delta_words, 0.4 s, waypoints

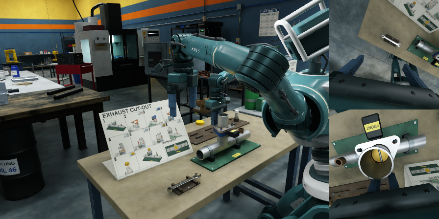R 241 405 1117, 0 100 0, -79 0 -62, 20. L 55 219 751, 0 100 0, 60 0 80, 110. Base. Camera 554, -1 28 96, 100 4 0

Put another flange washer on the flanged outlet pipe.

R right 8 up 23 away 13 ccw 1 B500500500
